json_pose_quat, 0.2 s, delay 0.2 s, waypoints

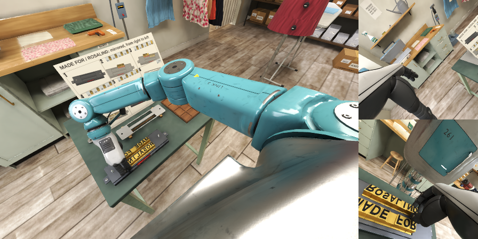R 376 -2 37, -8 -2 -100, -98 16 7, 10, tips 15 34 124, 23 61 126, 6 58 124. L 504 352 420, 0 0 -100, -100 0 0, 96, tips 15 12 123, 21 -106 124, 4 -106 125. Base. Head -38 52. Camera 119 -46 520, 49 -38 -79, -61 -79 0
{"right": {"position": [0.376, -0.002, 0.037], "rotation": [0.034, 0.649, -0.760, -0.019], "gripper": 0.010, "thumb": [0.015, 0.034, 0.124], "index": [0.023, 0.061, 0.126], "middle": [0.006, 0.058, 0.124]}, "left": {"position": [0.504, 0.352, 0.420], "rotation": [0.000, 0.707, -0.707, 0.000], "gripper": 0.096, "thumb": [0.015, 0.012, 0.123], "index": [0.021, -0.106, 0.124], "middle": [0.004, -0.106, 0.125]}, "base": [0.000, 0.000, 0.000], "head": [-0.660, 0.906]}

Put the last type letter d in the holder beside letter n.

{"right": {"position": [0.376, -0.002, 0.039], "rotation": [0.034, 0.648, -0.760, -0.019], "gripper": 0.015, "thumb": [0.015, 0.032, 0.124], "index": [0.023, 0.063, 0.126], "middle": [0.006, 0.061, 0.124]}, "head": [-0.658, 0.905]}
